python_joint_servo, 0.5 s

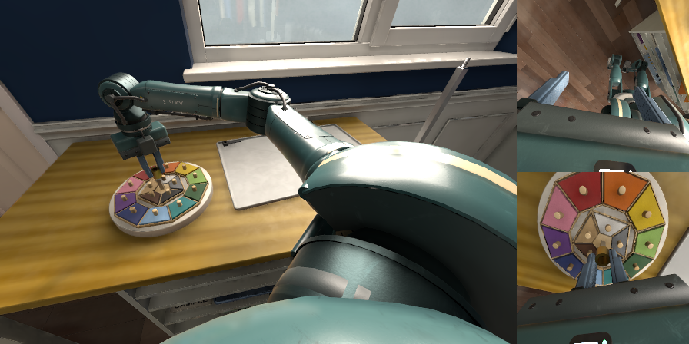R joints 87 36 -81 75 -94 97 48, 559 -223 101, 0 0 -100, -17 -99 0, 22. L joints 12 140 24 100 -32 108 -154, 277 311 423, 0 0 -100, 0 -100 0, 110. Torso joints 372. Base. Head -52 40. Camera 82 -67 445, 47 -60 -64, -79 -61 0
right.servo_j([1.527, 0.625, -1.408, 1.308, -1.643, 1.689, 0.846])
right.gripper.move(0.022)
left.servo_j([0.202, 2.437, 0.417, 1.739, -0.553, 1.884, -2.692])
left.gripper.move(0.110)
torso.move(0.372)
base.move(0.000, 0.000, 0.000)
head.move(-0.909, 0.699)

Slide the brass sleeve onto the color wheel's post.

right.servo_j([1.500, 0.628, -1.416, 1.313, -1.657, 1.659, 0.847])
right.gripper.move(0.000)
